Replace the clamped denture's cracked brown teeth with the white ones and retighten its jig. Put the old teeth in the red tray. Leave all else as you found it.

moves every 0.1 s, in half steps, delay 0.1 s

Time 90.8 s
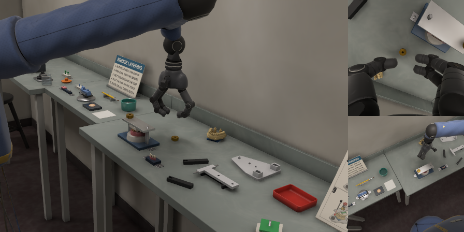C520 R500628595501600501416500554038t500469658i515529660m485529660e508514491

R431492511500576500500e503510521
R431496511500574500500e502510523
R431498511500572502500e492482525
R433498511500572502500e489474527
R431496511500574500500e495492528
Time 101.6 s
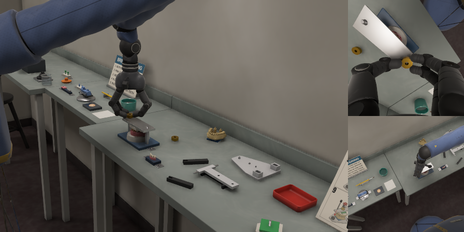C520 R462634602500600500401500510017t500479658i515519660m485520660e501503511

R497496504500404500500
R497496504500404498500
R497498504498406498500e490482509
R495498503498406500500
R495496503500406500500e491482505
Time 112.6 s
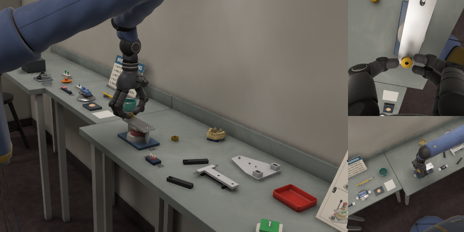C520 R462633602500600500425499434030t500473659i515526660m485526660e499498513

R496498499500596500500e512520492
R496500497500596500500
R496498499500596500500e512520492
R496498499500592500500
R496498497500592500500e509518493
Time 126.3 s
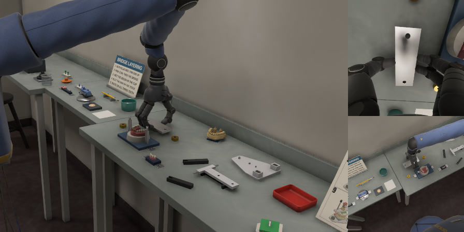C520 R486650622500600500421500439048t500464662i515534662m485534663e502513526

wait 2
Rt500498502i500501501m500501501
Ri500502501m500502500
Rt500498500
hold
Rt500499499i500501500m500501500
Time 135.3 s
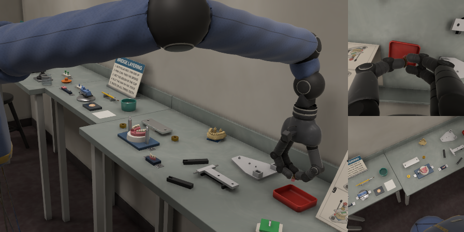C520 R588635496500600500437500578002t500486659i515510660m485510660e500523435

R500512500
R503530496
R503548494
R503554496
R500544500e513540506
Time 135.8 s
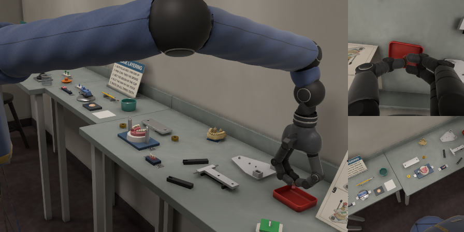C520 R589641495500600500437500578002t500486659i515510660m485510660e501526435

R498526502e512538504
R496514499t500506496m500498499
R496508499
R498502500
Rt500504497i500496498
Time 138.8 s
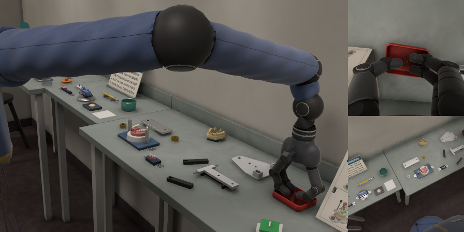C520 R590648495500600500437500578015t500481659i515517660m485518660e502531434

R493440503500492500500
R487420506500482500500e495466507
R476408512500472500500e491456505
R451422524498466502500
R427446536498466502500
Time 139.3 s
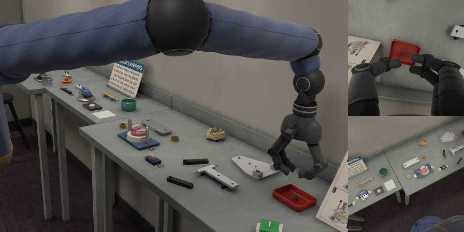C520 R587630496501600501427500569018t500479659i515519661m485519660e499523432

R407472547500464502500
R394490551500462502500e488496478
R389498554500460502500e489494482
R389498556500460502500e494498489
R387498556500460502500e495496493
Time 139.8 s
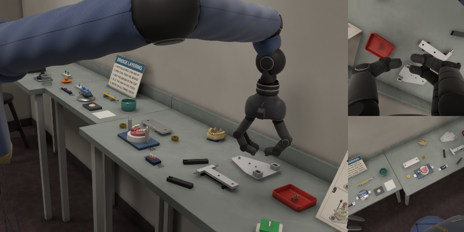C520 R562623509501600500408501539018t500479659i515519661m485519660e495518426

R387498558502460502500e496494497
R387498556502460502500e499494504
R387498556500460502500e503494509
R387498558499460504500e506490515
R386498560501460504500e508488526
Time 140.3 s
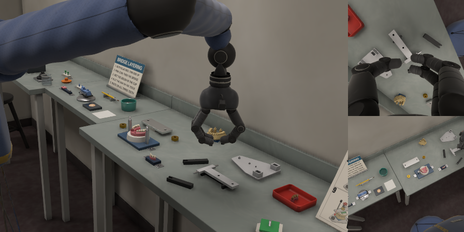C520 R532623524502600499400502502018t500479659i515519661m485519660e493515425

R387498558502460502500e508486528
R387500556502460502500e510488536
R387502556501458504500e511484540
R391506555499460504500
R409524548500466502500
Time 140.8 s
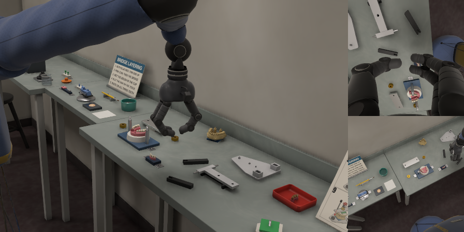C520 R502623539501600500407501463018t500479659i515519661m485519660e496509436

R429544537502470502500
R458556521502476502500e520526528
R480560509502482502500e517530517
R491544503502490502500
R496522501
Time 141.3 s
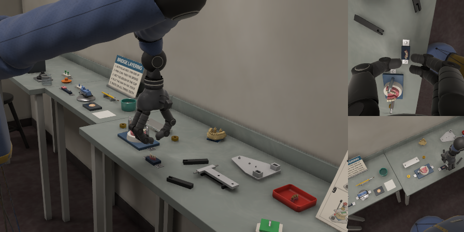C520 R486637547500600499420500440018t500479659i515519661m485519660e502512448

R496506501
hold
hold
hold
hold
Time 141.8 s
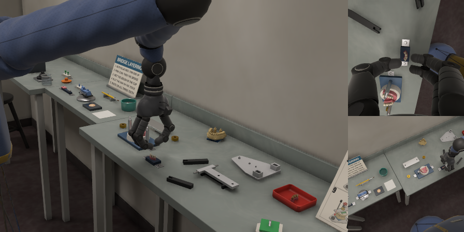C520 R486638547500600500420500439018t500479659i515519661m485519660e502513448

hold
hold
R498498502
hold
R498498502
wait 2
R496514499500494500500
R496530499500490500500
R498536500500490500500
R498534500500492500500
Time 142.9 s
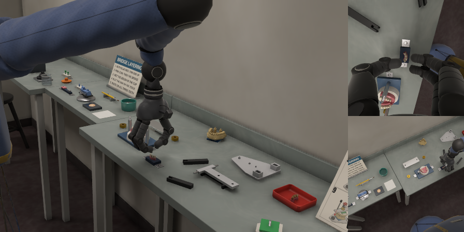C520 R486642547500600500423500436018t500479659i515519661m485519660e503515449

R498524502500496498500
R498514502500498498500e504508503
R496506499e500502498
hold
hold
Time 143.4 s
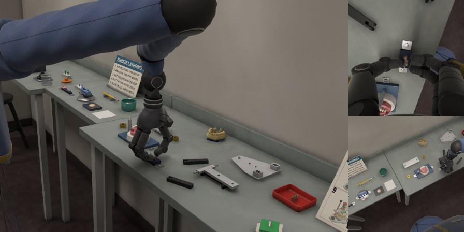C520 R486649547500600500426500433018t500479659i515519661m485519660e505518451

Rt500505500i500495500m500495500
Rt500506500
Ri500494500m500495500
Rt500504500i500494500m500494500
Rt500504500i500494500m500494500
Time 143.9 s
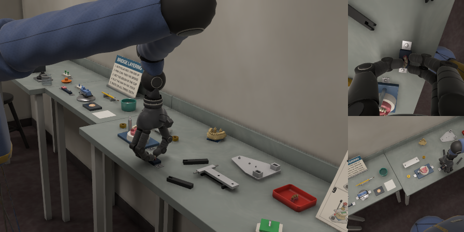C520 R486649547500600500426500433008t500484659i515515661m485514660e505518451

Ri500494500m500494500
Rt500501499m500499499
Rt500501498i500498498m500498498
R498498502t500504497i500497497m500497498
Rt500505497i500497497m500497498
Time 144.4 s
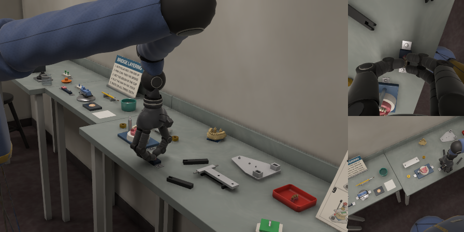C520 R486649547500600500426500433002t500485659i515510661m485510660e505518451

hold
R498496500t500506496i500496497m500496498
R498488500
R498478502i500496498
R496462501
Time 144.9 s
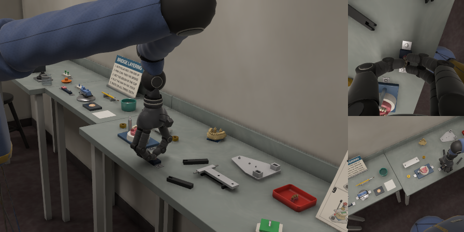C520 R486648547500600500426500433002t500486659i515510660m485510660e504518451

R496446501500502500500
R495430507e484466487
R487426516500502500500e484458501
R475438538500504500500
R465462561498504502500
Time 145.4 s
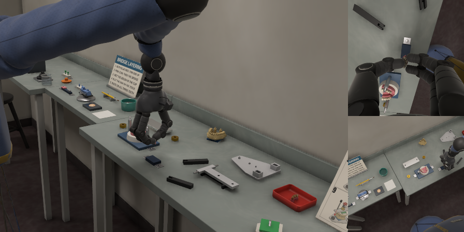C520 R485633549500600501425501434002t500486659i515510661m485510660e501509449

R456482582498504502500
R448494593500504500500e511480605
R446498594502504500500e504482608
R446498592502504500500e503490604
R452504581502504500500e503500592
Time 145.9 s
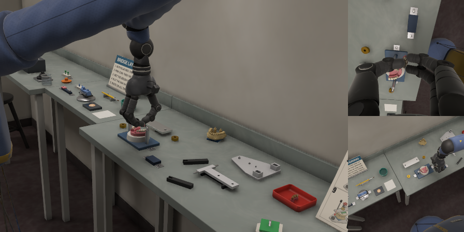C520 R474628571500600499422500437002t500486659i515510661m485510660e503501476

R461512564
R477526541502502500500
R487540518
R495532505
R496516501
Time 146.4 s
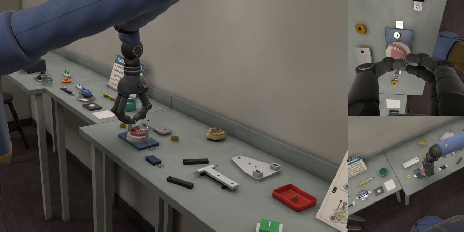C520 R465635586500600500420500439002t500486659i515510661m485510660e504505496

R498504502
hold
hold
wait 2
R498500500
R498502500
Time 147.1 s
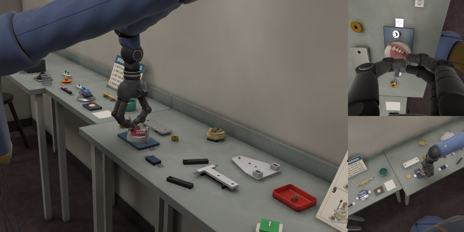C520 R465637586500600500420500439002t500486659i515510661m485510660e505506496

R496506499
R496508499
R498508500
R498508502
R498506502
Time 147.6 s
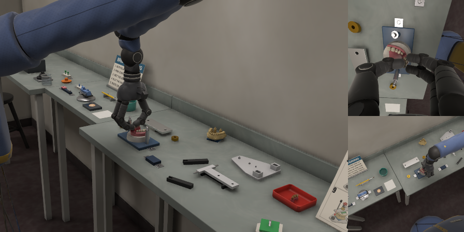C520 R465639586500600500420500439002t500486659i515510661m485510660e505508496

R498506502
R498504500
R498504500e500502500
R498502502
R496502501
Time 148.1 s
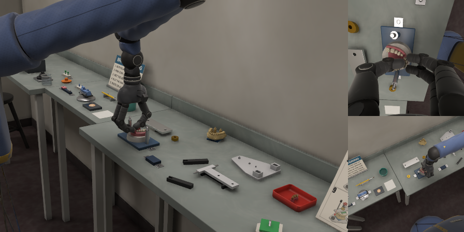C520 R465641586500600500420500439002t500486659i515510661m485510660e506509497

R496502499
R498502500
R498498500
hold
hold
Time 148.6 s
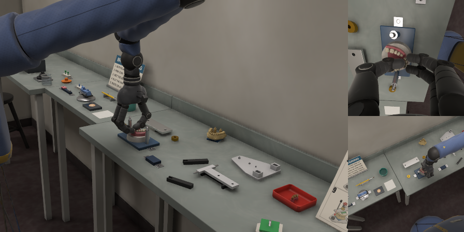C520 R465642586500600500420500439002t500486659i515510661m485510660e506509498

hold
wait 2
R500498502
hold
R502498502
R501498504
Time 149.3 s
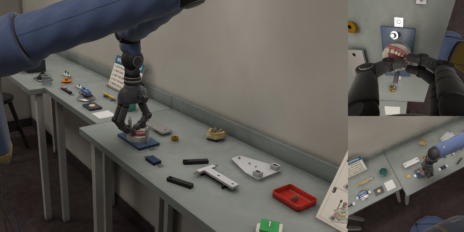C520 R466642586500600500420500439002t500486659i515510661m485510660e506509497

hold
R500498502
R500500502
R498500500
R496500499i500495497m500496499
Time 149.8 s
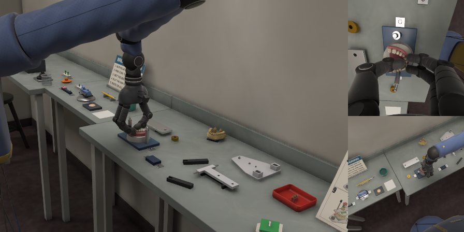C520 R466642587500600500420500439002t500486659i515510661m485510660e506509498

R496502499t500504498i500496498m500497499
Rt500501499i500499499m500499499
Rt500499500i500501500m500501500
Rt500498500i500503500m500503500
Rt500496500i500504500m500504500
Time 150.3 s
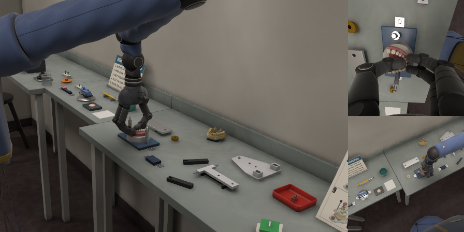C520 R466643587500600500420500439002t500486659i515510660m485510660e506510498

Rt500494500i500508500m500508500
Rt500496500i500506500m500506500
hold
hold
hold
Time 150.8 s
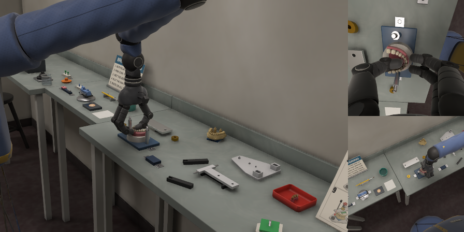C520 R466643587500600500420500439016t500480659i515518661m485518661e506510498

Rt500501500
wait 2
R498484502
R498472502t500496500i500504500m500504500
R498458500t500488500i500512500m500512500
R499448504t500482503i500520505m500520505
R507448519t500484506i500517507m500517507e486470502
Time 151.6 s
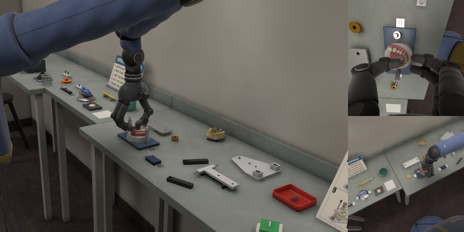C520 R466638587500600500420500439024t500476659i515522661m485522661e505507496

R518456539
R533472566m500504502
R548490587
R552498598e492506574
R551502598e489506577
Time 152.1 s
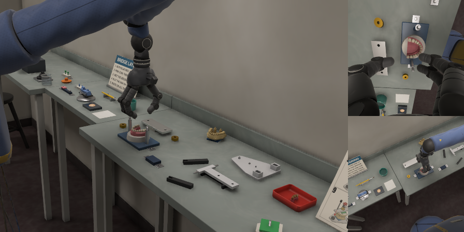C520 R474629600500600500420500439056t500460665i515539668m485539667e502502504

R544514587t500499501
R535530567
R520548538
R508554515
R499542504
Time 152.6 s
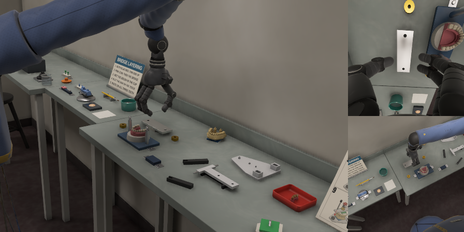C520 R485635621499600499420499439058t500459666i515539668m485539667e501507521

R498520500
R496506499
hold
hold
hold
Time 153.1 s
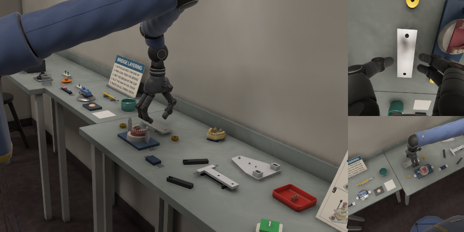C520 R486642621500600500420500439058t500459666i515539668m485539667e502511523

hold
R498512502
R497524504e502516512
R497532504498498500500
R496530501
R496524499
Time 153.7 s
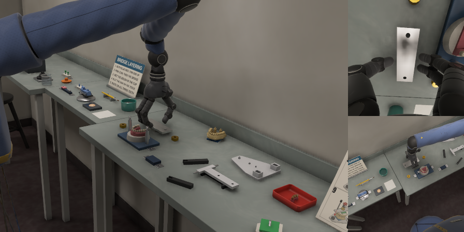C520 R486648622500600499421499439058t500459666i515539668m485539667e503514525

R498516500
R498506500
hold
hold
Rt500502498i500496494m500496494
Rt500512493i500488493m500488493
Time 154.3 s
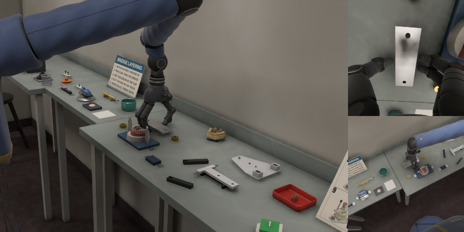C520 R486651622500600500421500439057t500459666i515539668m485539667e503516526

Ri500489494m500488494
Rt500507496i500502500m500497498
Rt500498502i500501500m500501500
Rt500501502i500498499m500499499
Rt500504501i500494498m500495499
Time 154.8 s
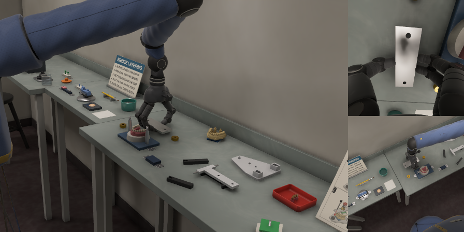C520 R486651622500600499421499439048t500465662i515535663m485534662e503517526

Ri500495499
Rt500507496i500495496m500494496
hold
Ri500494497m500494497
R498494500t500508493m500494498
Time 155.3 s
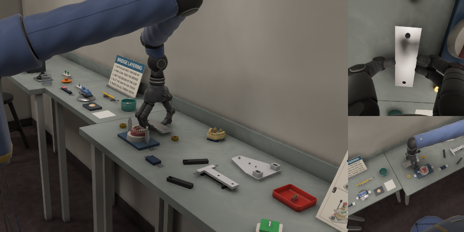C520 R486651622500600499421500439046t500465663i515533660m485532660e503517526

R498484500
R498470502
R496450501
R496430499e490462484
R493418493e488452478
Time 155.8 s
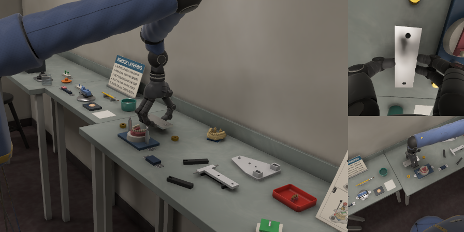C520 R486645622500600500421500439045t500465659i515533660m485532660e503513524

R489418484t500507498i500493498e489454470
R480440462500502500500e497468457
R469462440e505480444
R461482420e509490435
R456494412e510496429
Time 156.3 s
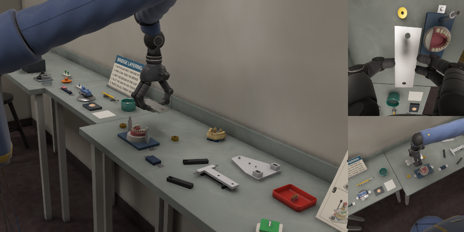C520 R482628613500600500420500439045t500465659i515532660m485532660e501502513

R454496411e510500431
R458498422e508502439
R469510444e509510461
R481522468e509516481
R492520488
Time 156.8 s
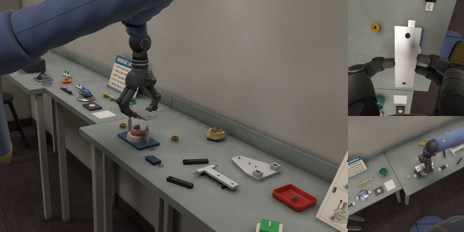C520 R471629592500600501420501439045t500465659i515532660m485532660e503501496

R496512497
hold
R496498499
hold
hold
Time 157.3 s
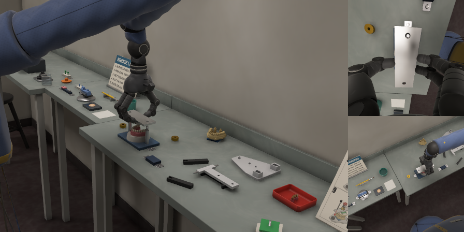C520 R470632590500600500420500439045t500465659i515532660m485532660e503503496

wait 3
R498498502
hold
R498496502
hold
hold
R496498499
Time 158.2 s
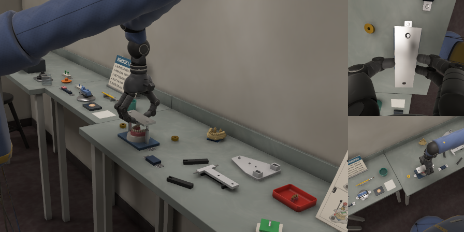C520 R471632590500600500420500439045t500465659i515532660m485532660e504503497

R496500499
R496502499
R496504499
R498506500
R498506502
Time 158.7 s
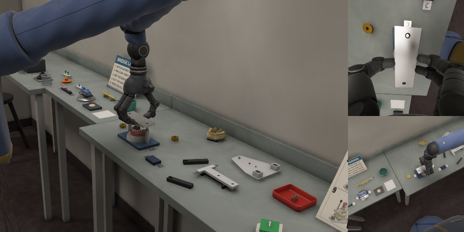C520 R470634590500600500420500439045t500465659i515532660m485532660e504504497

R498506502t500506498i500493497m500493497
R496506499
R496504499
R498504502
R498504502
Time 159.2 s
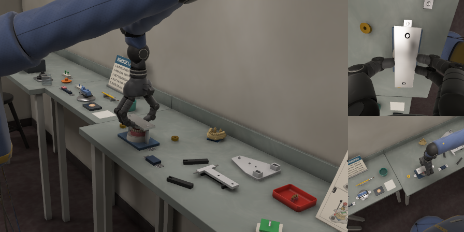C520 R470636590500600500420500439045t500464660i515532660m485532659e505506497

R498504500
R498504500
R498502500
R496500501
R496498501
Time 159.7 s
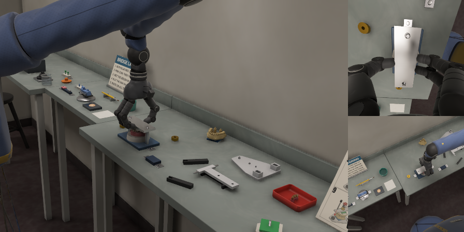C520 R470638590500600500420500439045t500464660i515532659m485532659e505507498

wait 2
R498498500t500504499i500497499m500496499
Rt500501500i500499500m500499500
Rt500499501i500501500m500501500
Rt500498504i500503501m500503501
Rt500497506i500504504m500504504
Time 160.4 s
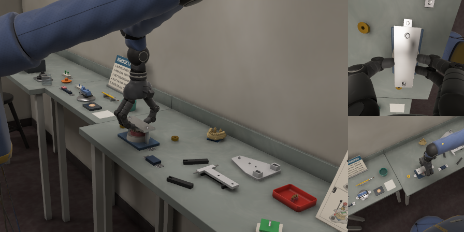C520 R470638590500600500420500439047t500463660i515532659m485532659e505507498

Rt500497506i500504505m500504505
Rt500500502i500504506m500504506
Rt500501500
Rt500500499m500502503
Ri500501501
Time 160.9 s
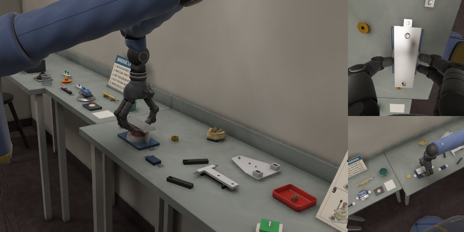C520 R470639590500600500420500439056t500460666i515539666m485538666e505508498

R498494502
R498486502
R498472502
R496460501e492476488
R490456511t500504496i500495493m500495493e488472500
